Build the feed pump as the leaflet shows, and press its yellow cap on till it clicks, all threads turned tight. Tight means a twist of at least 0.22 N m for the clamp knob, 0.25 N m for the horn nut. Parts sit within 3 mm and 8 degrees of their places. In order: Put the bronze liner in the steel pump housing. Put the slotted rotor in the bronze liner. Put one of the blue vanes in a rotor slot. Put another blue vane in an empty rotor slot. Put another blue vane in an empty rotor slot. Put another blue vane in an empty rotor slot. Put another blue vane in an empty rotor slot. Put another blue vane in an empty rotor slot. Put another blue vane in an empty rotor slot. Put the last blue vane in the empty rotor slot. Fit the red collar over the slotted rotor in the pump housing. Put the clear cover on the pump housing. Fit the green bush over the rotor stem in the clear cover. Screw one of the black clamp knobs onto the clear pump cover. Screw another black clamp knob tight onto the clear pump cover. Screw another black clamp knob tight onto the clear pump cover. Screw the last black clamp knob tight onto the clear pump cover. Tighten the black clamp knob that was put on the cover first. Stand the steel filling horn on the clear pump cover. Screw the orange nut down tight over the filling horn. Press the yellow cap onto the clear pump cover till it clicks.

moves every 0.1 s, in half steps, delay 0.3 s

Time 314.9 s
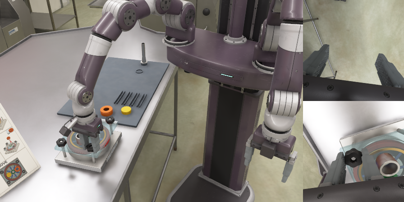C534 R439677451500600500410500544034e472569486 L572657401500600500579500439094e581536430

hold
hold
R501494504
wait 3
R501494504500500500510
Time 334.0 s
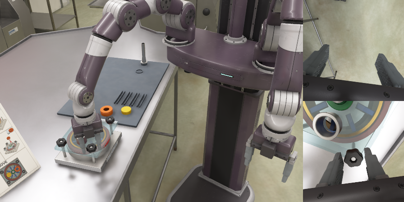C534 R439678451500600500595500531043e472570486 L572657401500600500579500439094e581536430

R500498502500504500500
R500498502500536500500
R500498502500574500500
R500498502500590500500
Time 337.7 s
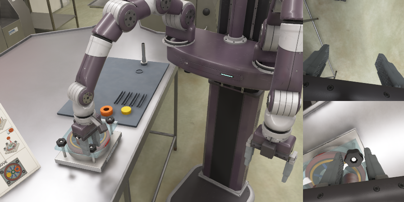C534 R439678451500600501446501416043e472570486 L572657401500600500579500439094e581536430

R501468506500498500505
R508462529500490500500
R517464553498482500500
R525476576500474500500
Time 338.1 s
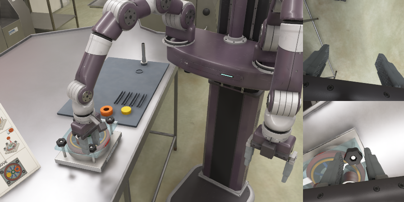C534 R439676451500600501446501416044e472569486 L572657401500600501579500439094e581536430

R527488590500470500500
R528494594500470500500
R528496594502470500500
R529496590502472498500
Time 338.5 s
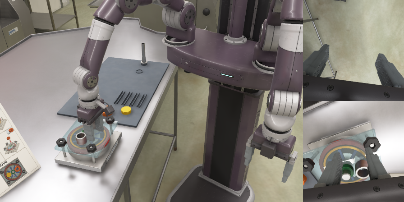C534 R443670463500600500459500409048e474558492 L572657401500600501579500439094e581536430

R526496582502476498500
R520498565502482500500
R514498544502488500500
R509498523
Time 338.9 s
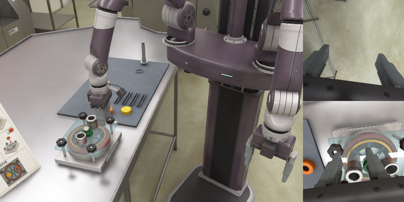C534 R449669483500600500479500402048e474550502 L572657401500600501579500439094e581536430

hold
hold
R500498502
R500502502
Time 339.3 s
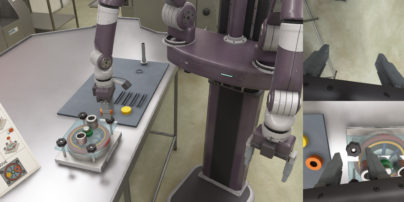C534 R451668491500600500487500401048e474547506 L572657401500600500579500439094e581536430

R502518502
R502534500
R502538500
R502534502
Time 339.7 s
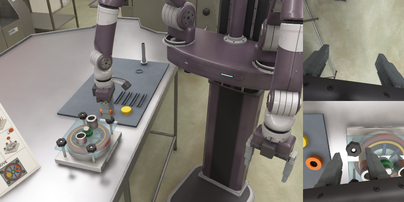C534 R451669491500600500486500401048e474547506 L572657401500600500579500439094e581536430

R502520502
hold
hold
R502498502
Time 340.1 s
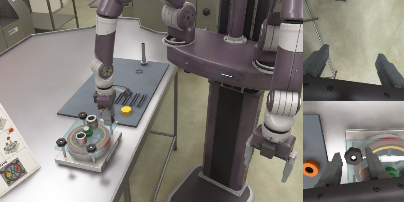C534 R451677491500600501486501401048e471554504 L572657401500600500579500439094e581536430

R502500502498500500460
R502500502498500500460
R500498500500500500460
R500498502500500500490
R500498502500504500490
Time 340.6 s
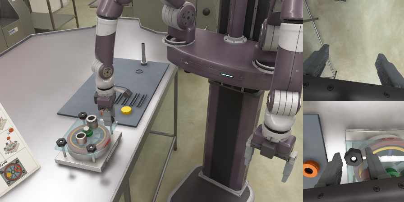C534 R452678491500600500487500401043e471555504 L572657401500600500579500439094e581536430

R500498502500528500490
R500498502500550500500
R502498502500554500500
R502498502500548500500
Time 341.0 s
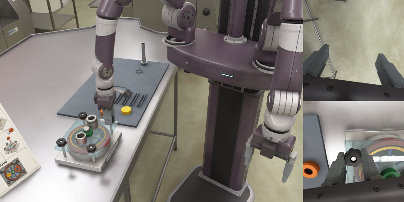C534 R452678490500600500485500401033e471555504 L572657401500600500579500439094e581536430

R502498502500542500500
R502498502500540500500
R502498502500542500500
R502498502500542500500
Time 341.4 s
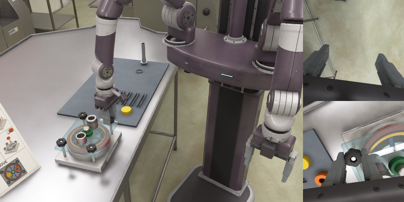C534 R452678490500600500450500413033e471555504 L572657401500600500579500439094e581536430

R502498502500542500500
R502498502500542500500
R502498502500496500500
hold
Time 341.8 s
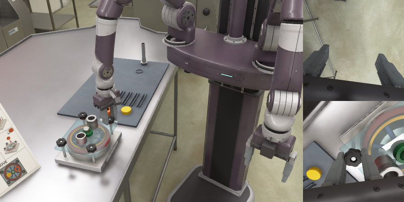C534 R452678490500600500426500432033e471555504 L572657401500600500579500439094e581536430

hold
hold
hold
R502498502500508500500
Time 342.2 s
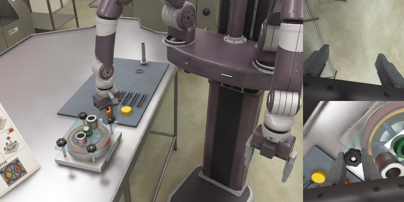C534 R452678490500600500422500438033e471555504 L572657401500600500579500439094e581536430

R502498502500518500500
R502498502500516500500
R502498502500510500500
hold
hold
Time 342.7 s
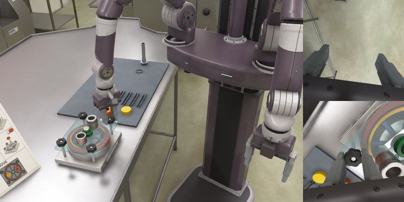C534 R452678490500600500419500441033e471555504 L572657401500600500579500439094e581536430

R502498502500504500511
hold
hold
hold
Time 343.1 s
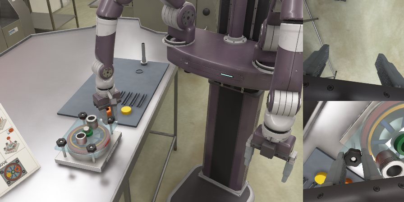C534 R452678490500600500417500444033e471555504 L572657401500600500579500439094e581536430

R500496500
R500480500
R499458506500500500505
R489442525
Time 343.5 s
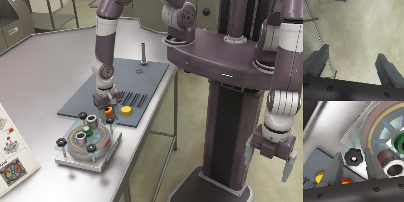C534 R452678491500600500417500445044e471555504 L572657401500600500579500439094e581536430

R474438545
R459456569500502500500
R450480590500504500500
R449494600500504500500
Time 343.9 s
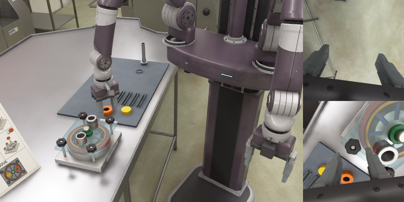C534 R450668494500600500417500445049e473548508 L572657401500600501579500439094e581536430

R454496603502504500500
R464496606502506500500
R474496610502508500500
R484496611502510500500
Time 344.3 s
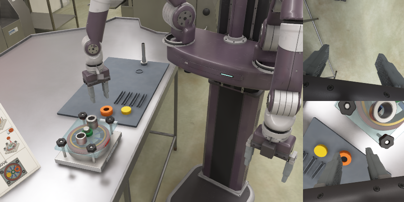C534 R439664512500600499415500447049e469544521 L572657402500600501579500439094e581536430

R492496612502512500500
R502496613502512500500
R509498614502512500500
R518498611502514500500
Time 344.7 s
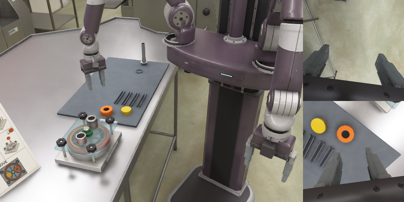C534 R434663535501600499412500453049e466544536 L572657402500600501579500439094e581536430

R526496610502514500500
R532496609502514500500
R539496608502514500500
R545496605504512501500
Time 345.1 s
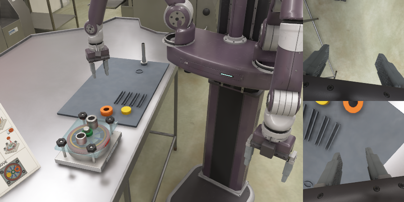C534 R436663559500600499408500462049e467544551 L572657402500600500579500439094e581536430

R551496601504512501500
R558496598502512498500
R565496593502510498500
R571496588502508498500
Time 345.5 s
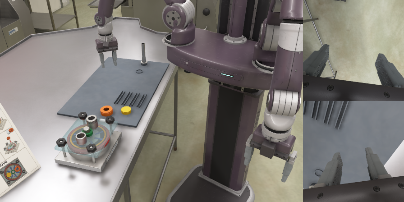C534 R444662582500600499404499471049e472543565 L572657402500600500579500439094e581537430

R576496584
R580496581
R581496577
R574494582502498500500
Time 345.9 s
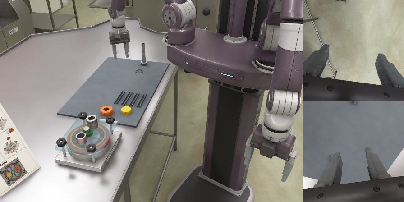C534 R458661601500600499403500478049e481543577 L572657402500600500579500439094e581537430

R563494593502494500500
R548496599500492498500
R537498604500490498500
R531500603502486498500
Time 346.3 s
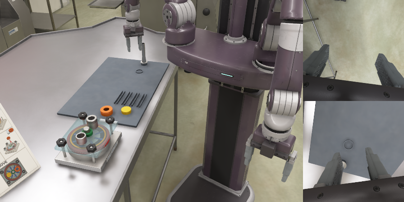C534 R474660619499600499403499477049e492543588 L572657402500600500579500439094e581537430

R524504594502486498500
R516518563502490498500
R508528529
R503520510
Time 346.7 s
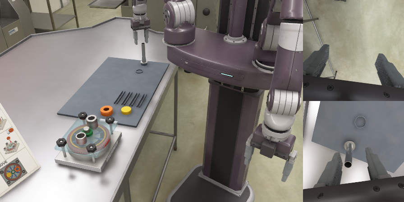C534 R481660641500600499405499468049e498549598 L572657402500600500579500439094e581537430

R502506502
hold
hold
hold
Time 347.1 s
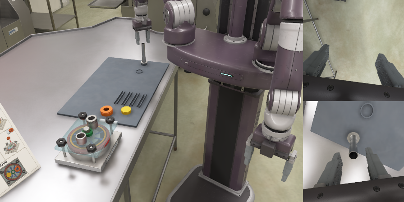C534 R483665647500600499406500465049e499556604 L572657402500600500579500439094e581537430

hold
hold
R501498496
hold
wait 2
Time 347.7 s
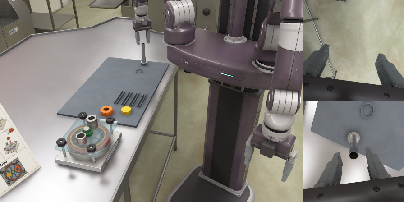C534 R483665647500600500406500465049e499556604 L572657402500600500579500439094e581536430

R500512498500500500494
R501526496
R501536496
R500536500
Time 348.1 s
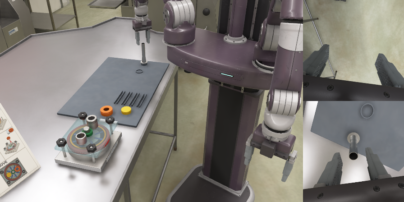C534 R483665647500600500406500465049e499556603 L572657402500600500579500439094e581536430

R502534500
R502526498
R502514498
hold
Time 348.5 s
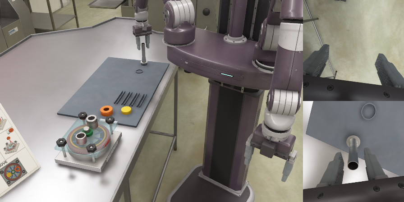C534 R483673647500600499406500465043e498561605 L572657402500600500579500439094e581537430

hold
R500496498500500500460
R500498498500500500460
R500498498500498500466
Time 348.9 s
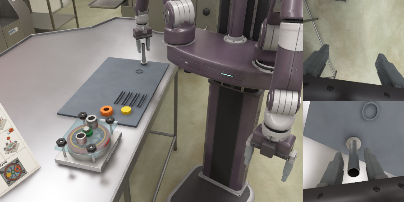C534 R483676647500600500406500465043e498564606 L572657402500600500579500439094e581536430

hold
hold
hold
R500480500
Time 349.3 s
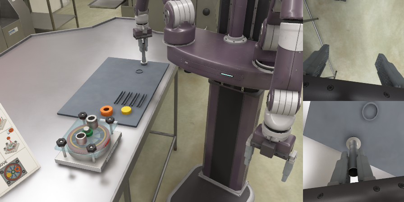C534 R483676647500600500406500465018e498564606 L572657402500600500579500439094e581536430

R499460496
R492448471500496500500
R483448441500490500500
R474460418500484500500
R466474405500480500500
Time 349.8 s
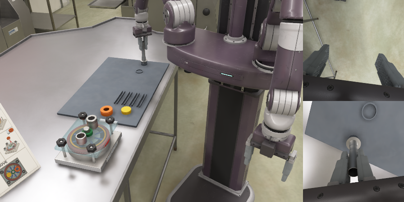C534 R483672646500600500406500465018e498561605 L572657402500600500579500439094e581536430

R460480400498478500500
R456482402498474500500
R448482407498472502500
R441480410498470502500
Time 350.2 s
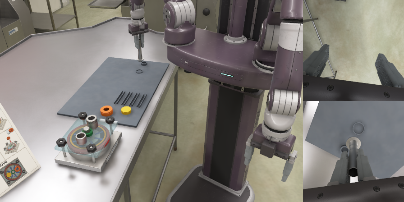C534 R477664631500600501411501455018e494549595 L572657402500600500579500439094e581536430

R434480415498466500500
R430480418498464500500
R430482418498464502500
R432482415500466502500
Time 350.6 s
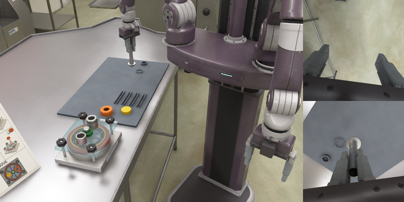C534 R466660611500600500422500438018e488542583 L572657402500600500579500439094e581536430

R439484411500466502500
R443484408498464502500
R452484405498464500500
R456484400498464500500
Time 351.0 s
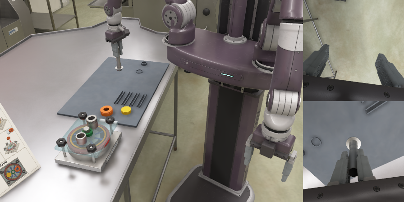C534 R451656593501600500440501420018e480539571 L572657402500600500579500439094e581536430

R465484397498464502500
R471484397498464502500
R477484396498466500500
R482484393498466500500
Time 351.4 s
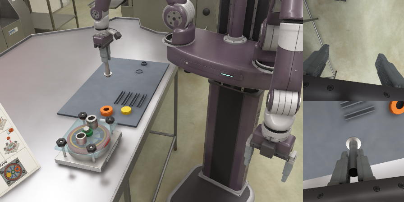C534 R440653572501600501464501407018e474537559 L572657402500600500579500439094e581536430

R490484394498464502500
R496484393498464502500
R502482391498464500500
R508482394498466500500
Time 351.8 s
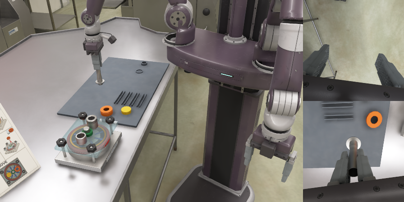C534 R434650550501600501489501401018e473535545 L572657402500600500579500439094e581536430

R510482394498466500500
R508480392498466500500
R504480392498466500500
R502480393498468500500
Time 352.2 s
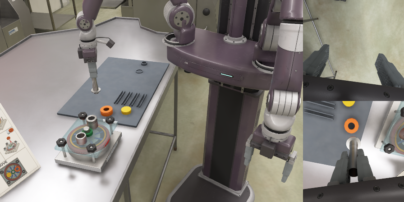C534 R434647527500600501515500401018e475533533 L572657401500600500579500439094e581536430

R501480397498470500500
R500482405498474500500
R500486425498482500500
R500488450498488502500
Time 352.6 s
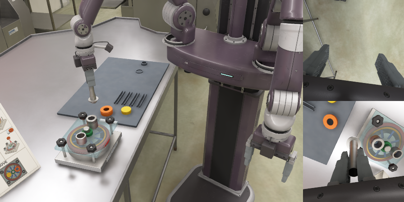C534 R435643503500600501539500408018e477533521 L572657401500600500579500439094e581536430

R501494476
R501496494500498500500
hold
hold
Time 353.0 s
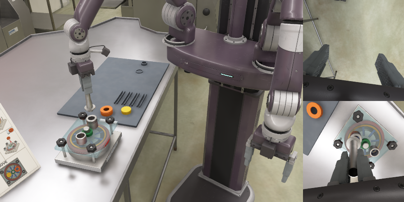C534 R435641487500600500552500414018e478535513 L572657401500600500579500439094e581536430

hold
hold
hold
R501496504
hold
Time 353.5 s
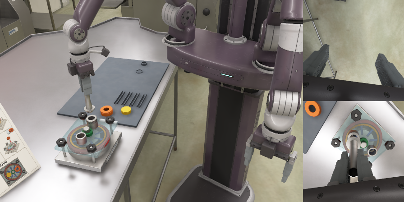C534 R435640486500600500552500415018e478535512 L572657401500600500579500439094e581536430

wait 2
R502512500
R502526500
R502530502
R502526502
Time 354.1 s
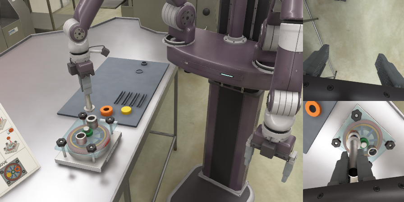C534 R435640486500600500552500415018e478535513 L572657401500600500579500439094e581536430

R504514502
hold
R502498502
hold
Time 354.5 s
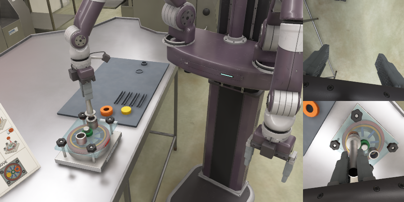C534 R435647486500600500552500415018e475538511 L572657401500600500579500439094e581536430

hold
R500498500
R500500500
R502504502
R502508502
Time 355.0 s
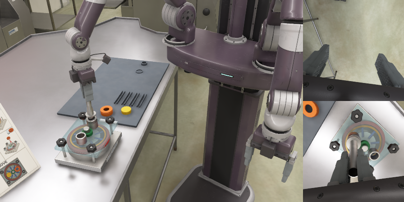C534 R435647486500600500552500415018e475539511 L572657401500600500579500439094e581536430

R502508502
R502508500
R502510502
R502508502
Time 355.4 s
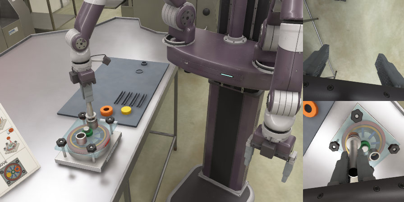C534 R435649486500600500552500415018e474540510 L572657401500600500579500439094e581536430

R502506502
R502504502
hold
hold
